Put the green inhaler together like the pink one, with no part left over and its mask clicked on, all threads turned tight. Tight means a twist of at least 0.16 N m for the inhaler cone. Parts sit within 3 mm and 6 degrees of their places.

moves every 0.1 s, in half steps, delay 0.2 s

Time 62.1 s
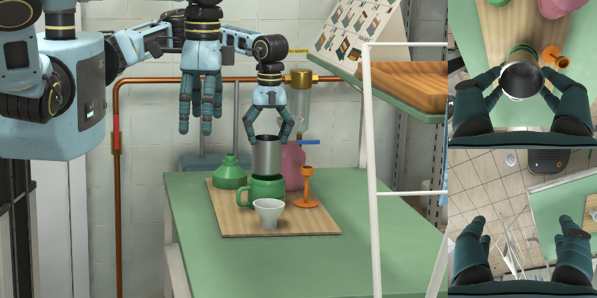C515 R490573558500600500512500599112t519434631i519566631m481566631r481434631e418520529 L526616701500600500599500513058t519536631i519461631m481461631r481536631e466555749

L500532500
L500540498e507504495
L498556498
L498568500
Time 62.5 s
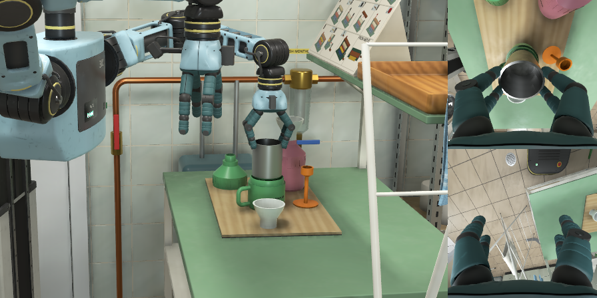C515 R490573558500600500512500599112t519434631i519566631m481566631r481434631e418520529 L526620701500600500599500513058t519536631i519461631m481461631r481536631e467556749

L496574501
L498570500
L498556500
L498542500
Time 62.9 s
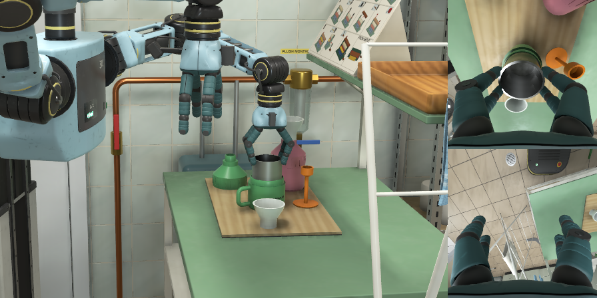C515 R490573558500600500512500599112t519434631i519566631m481566631r481434631e418521529 L526631700500600500599500513058t519536631i519461631m481461631r481536631e468558748

hold
L498510500
hold
hold
